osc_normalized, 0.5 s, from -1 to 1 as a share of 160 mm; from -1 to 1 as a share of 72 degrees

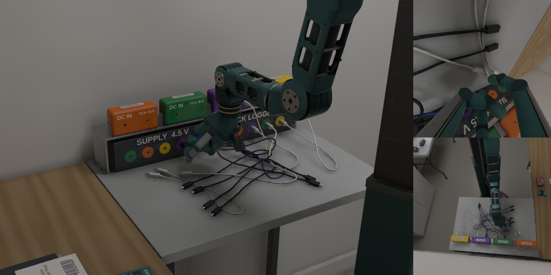R 465 -17 874, 45 46 -76, 53 54 65, 32, tips 0 30 107, 19 11 152, -19 11 153. Base. Camera -411 1004 1563, 57 -70 -43, -77 -63 0

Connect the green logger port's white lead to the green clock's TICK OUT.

[0.035, 0.016, -0.022, 0.001, 0.001, 0.031, 0.56, 0.000, 0.000, 0.000, 0.000, 0.000, 0.000, 0.000, 0.000, 0.000, 0.000, 0.000, 0.000]
